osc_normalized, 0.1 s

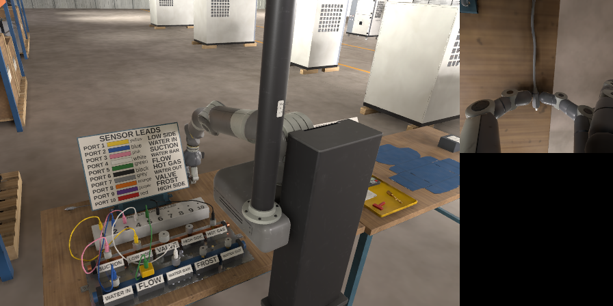R 799 -43 4, 7 8 -99, 99 -8 7, 12, tips 0 -20 157, 30 124 158, 0 15 160, -30 121 160. Base. Camera -537 540 898, 76 -47 -45, -51 -86 3

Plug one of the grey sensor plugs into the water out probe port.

[0.000, 0.000, 0.000, 0.000, 0.000, 0.000, 1.00, 0.000, 0.000, 0.000, 0.000, 0.000, 0.000, 0.000, -0.010, 0.000, 0.000, 0.000, 0.000, 0.000, 0.000, 0.000]
